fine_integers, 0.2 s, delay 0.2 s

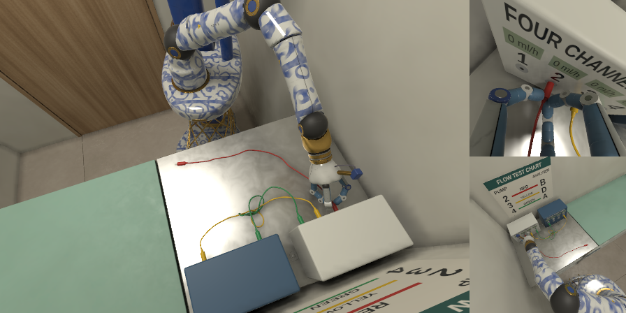R 603 475 49, 70 30 -65, 35 -94 -6, 6, tips 0 -15 134, 2 9 132, -8 5 131. Base. Camera 761 218 731, -43 -4 -90, -1 100 -4
60319,47491,4913,-26517,-4355,-11964,600,0,-1480,13424,227,870,13164,-798,462,13133,0,0,0

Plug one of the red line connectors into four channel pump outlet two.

60351,47460,4911,-26525,-4337,-11968,3201,0,-2444,13300,1931,1251,13267,-2090,1197,13239,-3,1,2
